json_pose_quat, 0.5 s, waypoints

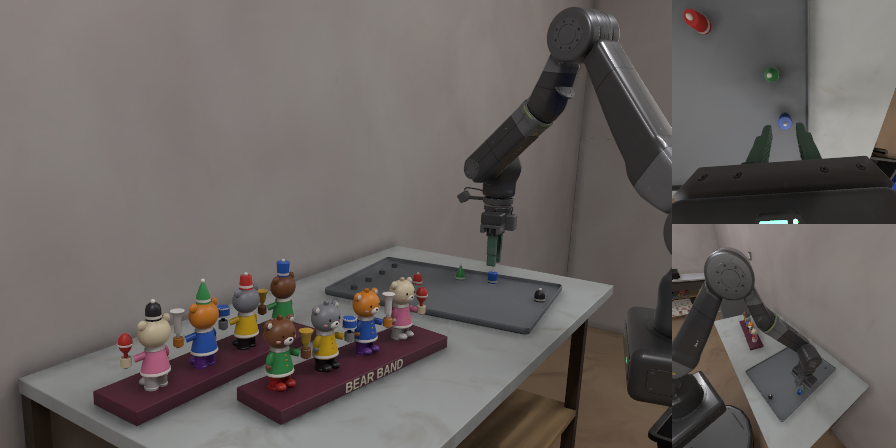R 459 -338 63, 0 1 -100, -11 -99 -1, 34. Base. Camera 254 1192 458, 37 -91 -21, -93 -38 2
{"arm": {"position": [0.459, -0.338, 0.063], "rotation": [0.003, -0.998, 0.057, 0.001], "gripper": 0.034}, "base": [0.000, 0.000, 0.000]}

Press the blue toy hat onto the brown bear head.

{"arm": {"position": [0.459, -0.340, 0.059], "rotation": [-0.001, -0.998, 0.060, 0.001]}}
